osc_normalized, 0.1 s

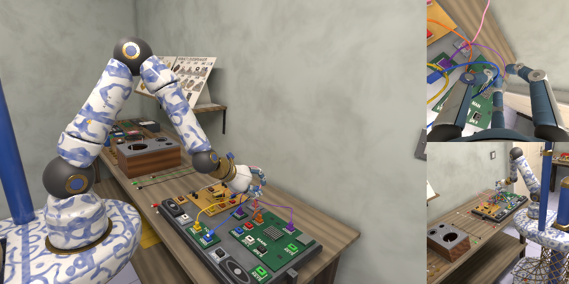R 571 -164 179, 81 -9 -58, 20 -89 41, 11, tips 0 -10 147, 21 12 147, -6 3 146. Base. Camera 17 -637 588, 57 75 -33, 80 -60 2

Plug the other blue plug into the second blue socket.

[0.066, -0.007, 0.005, 0.000, 0.000, 0.000, 0.86, 0.000, 0.000, 0.000, 0.000, 0.000, 0.000, 0.000, 0.000, 0.000, 0.000, 0.000, 0.000]
